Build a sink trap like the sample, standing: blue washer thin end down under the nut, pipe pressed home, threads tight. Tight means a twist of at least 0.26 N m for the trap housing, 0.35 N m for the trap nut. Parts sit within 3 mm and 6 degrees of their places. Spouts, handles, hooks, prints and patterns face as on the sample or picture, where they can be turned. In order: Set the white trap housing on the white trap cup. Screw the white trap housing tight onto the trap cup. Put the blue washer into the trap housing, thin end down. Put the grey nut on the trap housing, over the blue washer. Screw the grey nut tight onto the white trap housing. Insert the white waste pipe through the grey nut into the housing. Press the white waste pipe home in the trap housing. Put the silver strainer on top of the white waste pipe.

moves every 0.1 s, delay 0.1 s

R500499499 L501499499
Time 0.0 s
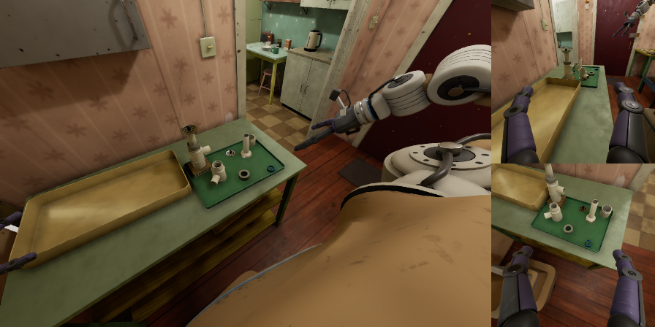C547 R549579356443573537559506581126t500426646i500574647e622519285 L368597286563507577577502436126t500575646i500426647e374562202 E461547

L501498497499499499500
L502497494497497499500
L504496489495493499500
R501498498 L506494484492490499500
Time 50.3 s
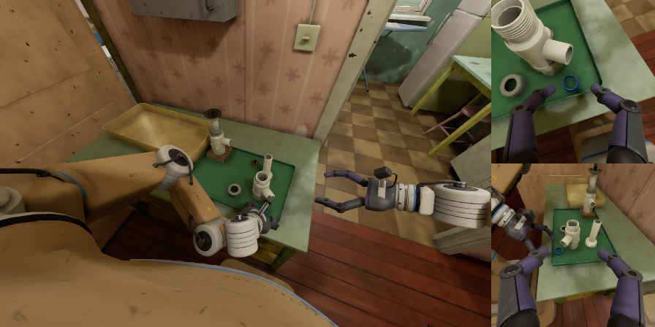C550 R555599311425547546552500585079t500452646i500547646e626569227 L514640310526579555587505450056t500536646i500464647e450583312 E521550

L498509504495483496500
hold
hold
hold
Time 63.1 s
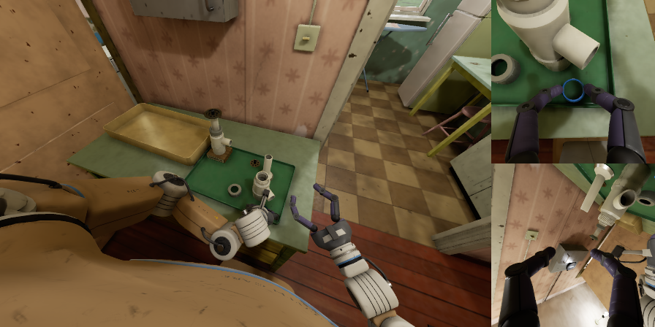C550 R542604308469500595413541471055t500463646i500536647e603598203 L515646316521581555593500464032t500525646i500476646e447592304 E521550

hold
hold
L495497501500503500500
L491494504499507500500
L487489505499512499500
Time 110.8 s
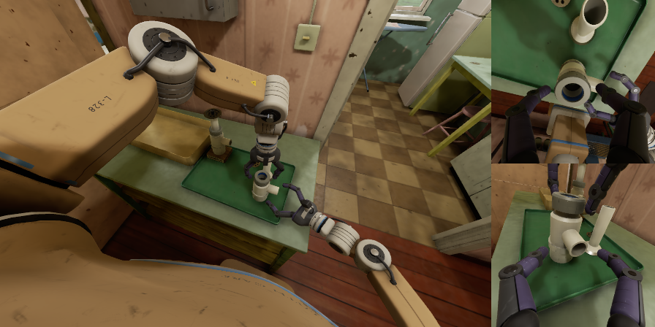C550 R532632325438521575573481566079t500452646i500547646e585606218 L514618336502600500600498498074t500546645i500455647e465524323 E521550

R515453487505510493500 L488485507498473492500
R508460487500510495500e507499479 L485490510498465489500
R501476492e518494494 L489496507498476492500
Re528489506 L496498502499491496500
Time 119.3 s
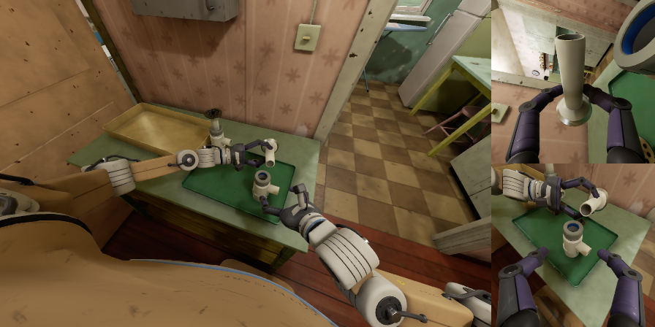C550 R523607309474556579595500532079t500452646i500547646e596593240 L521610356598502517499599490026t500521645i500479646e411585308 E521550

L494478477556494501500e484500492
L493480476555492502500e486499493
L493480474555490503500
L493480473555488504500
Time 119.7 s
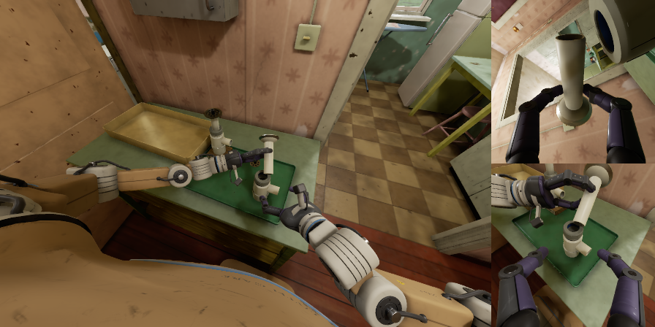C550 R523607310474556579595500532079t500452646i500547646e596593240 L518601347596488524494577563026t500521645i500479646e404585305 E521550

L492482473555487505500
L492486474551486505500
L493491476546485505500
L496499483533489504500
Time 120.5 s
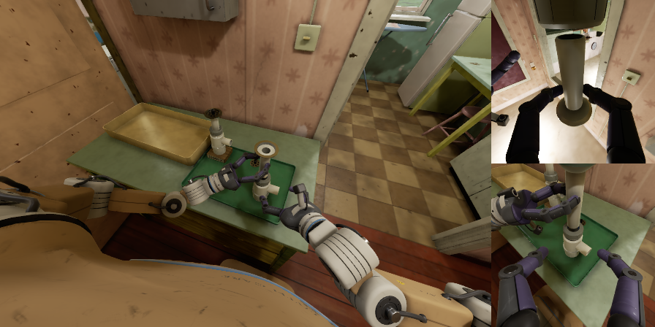C550 R523607310474556579595500532079t500452646i500547646e596593240 L513598335591472531468500595026t500521645i500479646e402589299 E521550

hold
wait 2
L500499499
L501499500
hold
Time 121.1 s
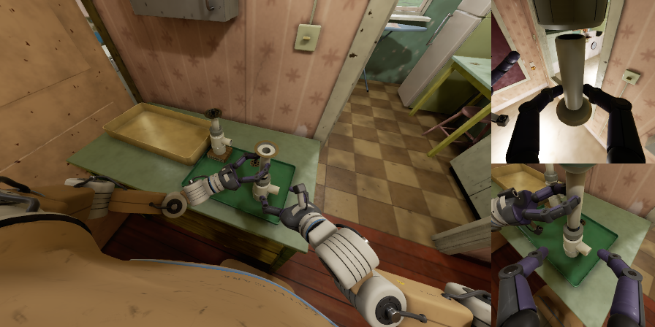C550 R523607310474556579595500532079t500452646i500547646e596593240 L513598335591472531468501595026t500521645i500479646e403589299 E521550

hold
hold
L500500499
L500501499
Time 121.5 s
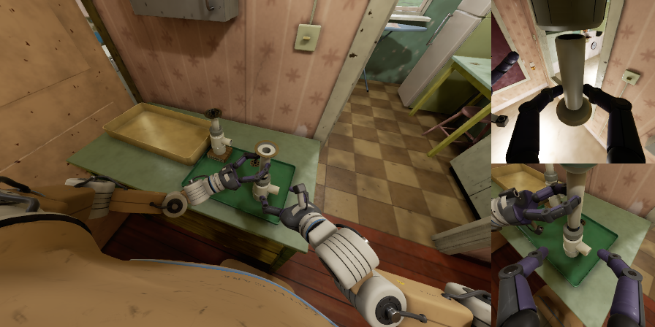C550 R523607310474556579595500532079t500452646i500547646e596593240 L514598335591472531468501595026t500521645i500479646e403589299 E521550

L500503498
L500504498
L501505499
L501504499
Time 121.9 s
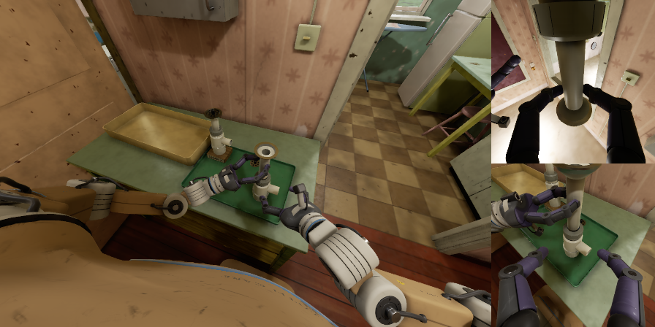C550 R523607310474556579595500532079t500452646i500547646e596593240 L513600335591472531468501595026t500521645i500479646e403590298 E521550

L501504499
L500503499
L500501499
hold
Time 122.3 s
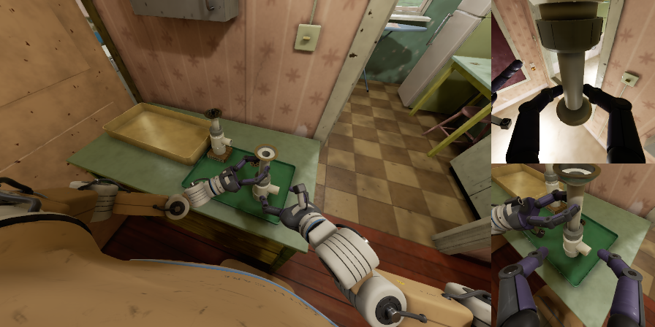C550 R523607310474556579595500532079t500452646i500547646e596593240 L514602335591472531468501595026t500521645i500479646e404591298 E521550

hold
hold
L500504498
L500511498
L501519499501500500500
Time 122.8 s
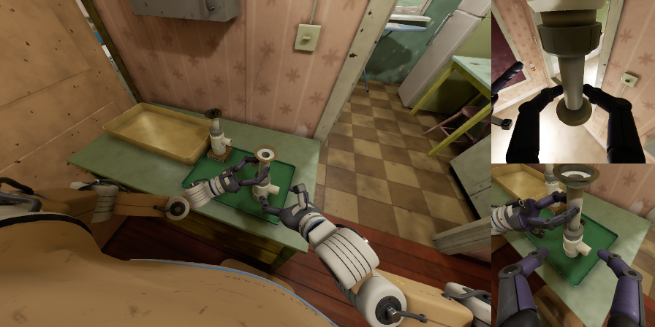C550 R523607310474556579595500532079t500452646i500547646e596593240 L513604335591472531468501595026t500521645i500479646e405592297 E521550

L501523499
L500521499
L500516499
L501508499
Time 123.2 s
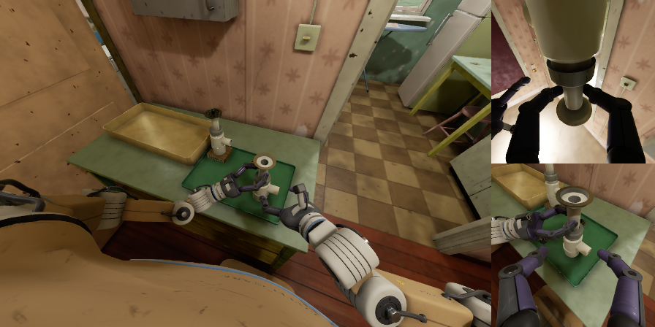C550 R523607310474556579595500532079t500452646i500547646e596593240 L513613335591472530468500595026t500521645i500479646e409596294 E521550

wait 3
Lt500492497i500512496
Lt500501500i500501500
Lt500502500i500498500
Lt500504500i500496500
Lt500508500i500492500
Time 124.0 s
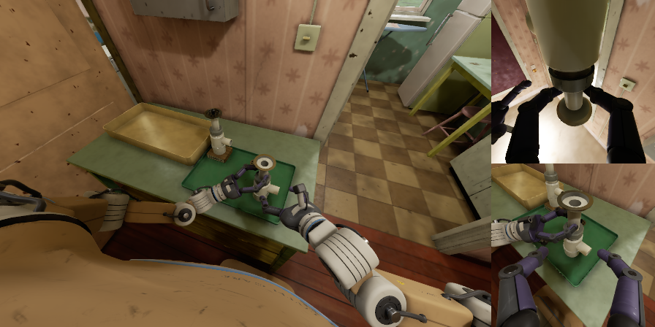C550 R523607310474556579595500532079t500452646i500547646e596593240 L514614335591472531468500595031t500524645i500477646e410596294 E521550

Lt500508500i500491500
Li500494500
hold
L497497497499500501500
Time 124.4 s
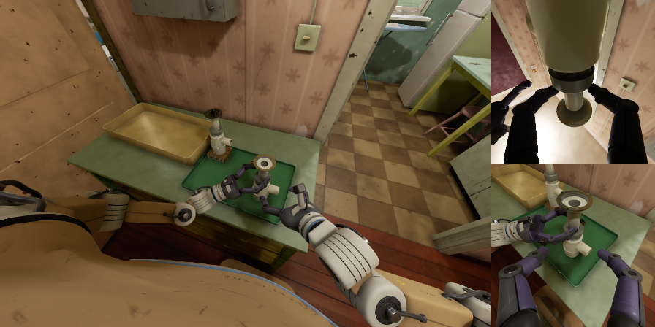C550 R523607310474556579595500532079t500452646i500547646e596593240 L514614335591472531468500595046t500532645i500469646e410596294 E521550

L491496495499499503500
L482491491498498506500
L473485485496498509500
L471476478495497512500e453464504
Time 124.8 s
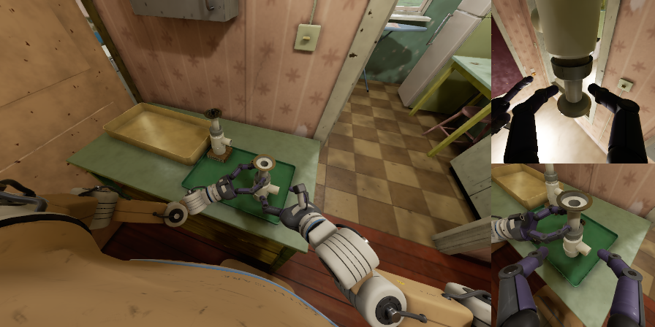C550 R523607310474556579595500532079t500452646i500547646e596593240 L507611332592480533466501594046t500532645i500469646e399590294 E521550

L473467472494497514500
L482461474493496515500
L492460479493496516500
L504468493493497516500
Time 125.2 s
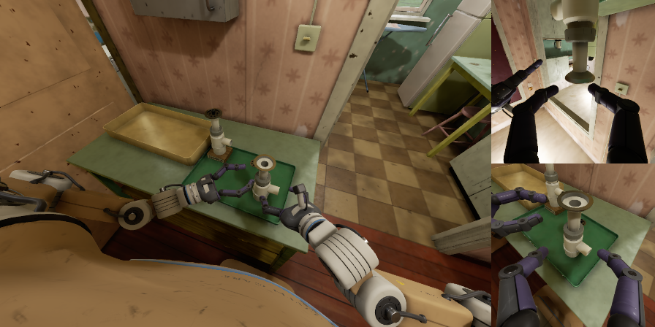C550 R523607310474556579595500532079t500452646i500547646e596594240 L499599323592504540460501592046t500532645i500469646e384575295 E521550

L515478510493497516500
L524489523494497515500
L530497527494497514500
L529500523495497511500
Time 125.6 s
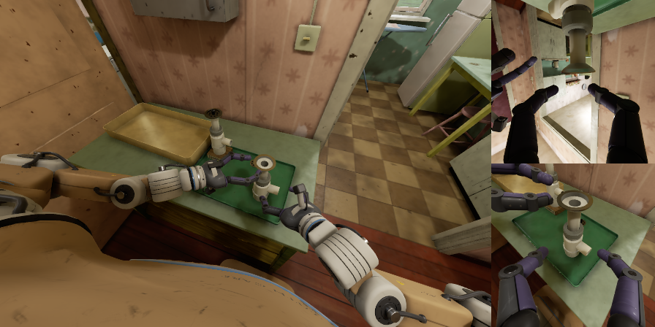C550 R523607310474556579595500531079t500452646i500547646e596594240 L507594330587527542456501590046t500532645i500469646e390571305 E521550

L523499516497498508500
L514499507498499505500
hold
hold
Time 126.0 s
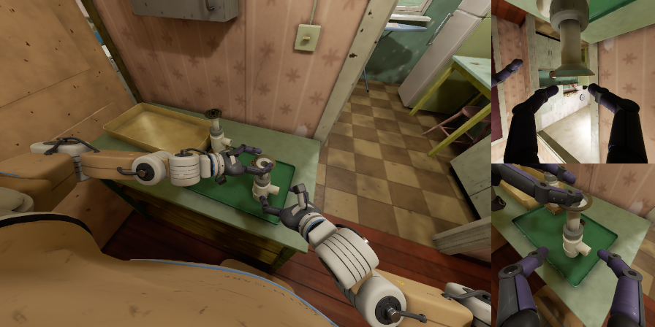C550 R523607310474556579595500532079t500452646i500547646e596593240 L513594335583534543454500589046t500532645i500469646e397570312 E521550

L500499499
hold
L501502499
L500506497
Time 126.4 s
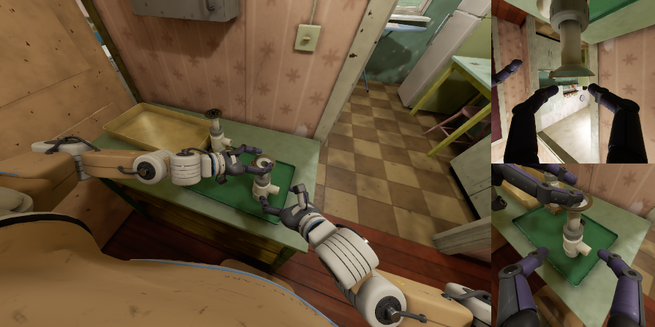C550 R523607310474556579595500532079t500452646i500547646e596593240 L513595335583535543454500589046t500532645i500469646e397570312 E521550

L500511497
L500512497
L501512498
L500514498t500499501
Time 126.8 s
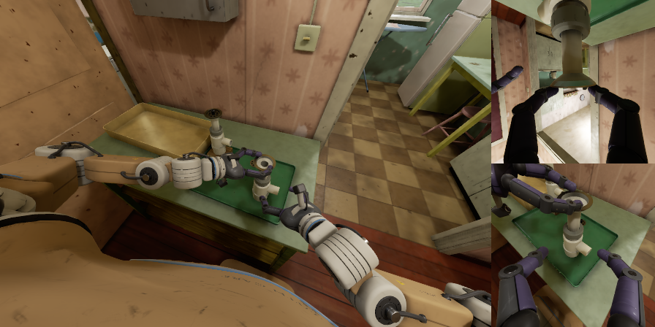C550 R523607310474556579595500532079t500452646i500547646e596594240 L514598335584533543454501589047t500532645i500469646e397573310 E521550

L500515499t500498500i500503500
L499517499t500495499i500509499
Lt500491498i500514497
L499517499i500513498
